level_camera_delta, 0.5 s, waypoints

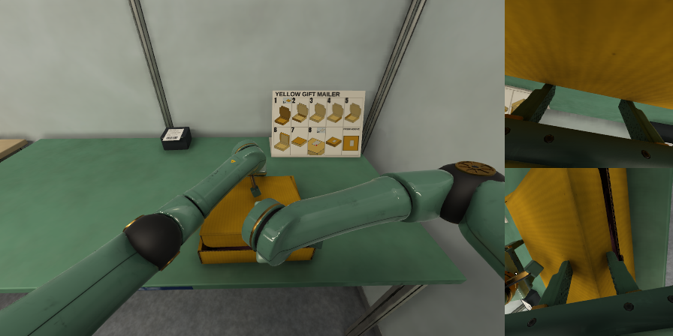R 29 416 285, -1 83 56, 3 56 -83, 48. L -14 457 553, -2 79 62, -100 0 -3, 88. Base. Head 0 38. Camera 528, 0 61 79, 100 0 0

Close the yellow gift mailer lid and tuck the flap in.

R500510499500500500499 L500503499499500501500 B500500500
